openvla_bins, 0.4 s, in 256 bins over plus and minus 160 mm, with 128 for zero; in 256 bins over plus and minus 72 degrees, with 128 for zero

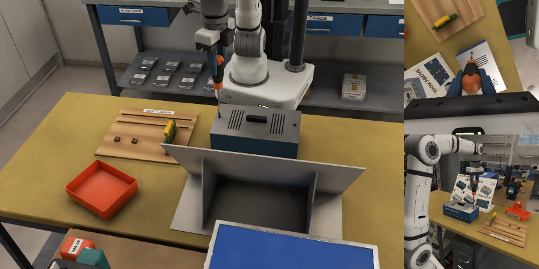R 41 -182 1032, 7 74 66, 58 -57 57, 31. Camera 1712, -7 -74 -67

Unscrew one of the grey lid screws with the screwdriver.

127 132 130 131 160 157 1
